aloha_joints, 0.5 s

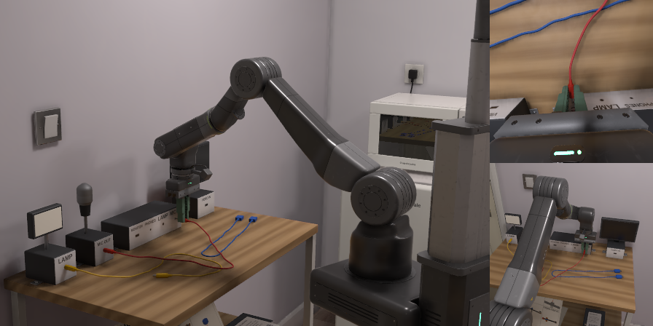R joints -17 62 56 0 62 -6, 705 130 44, 0 0 -100, -39 92 0, 10. Torso joints 495. Base. Camera -969 1213 667, 77 -60 -22, -61 -79 1
[-0.297, 1.084, 0.970, 0.001, 1.087, -0.100, 0.09, 0.495, 0.000, 0.000, 0.000]

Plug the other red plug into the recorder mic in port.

[-0.300, 1.120, 0.897, 0.001, 1.095, -0.094, 0.00, 0.495, 0.000, 0.000, 0.000]
